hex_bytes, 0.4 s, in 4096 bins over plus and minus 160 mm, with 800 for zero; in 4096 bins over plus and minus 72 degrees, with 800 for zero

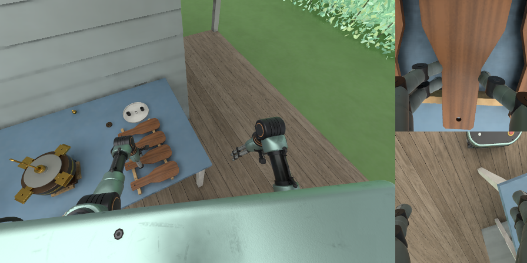R 237 671 264, 0 100 0, -99 0 -10, 126, tips 0 -75 146, 12 74 147, -12 74 147. L -332 872 306, 0 100 0, 43 0 -90, 43, tips 0 30 145, 12 -30 146, -12 -30 146. Base. Camera 917, 0 87 50, 100 0 0

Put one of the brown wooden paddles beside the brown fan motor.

8017FC80180080080000080080080080080080080080080067983C55D7EE86A8B1C79800800800800800800800800800800800800
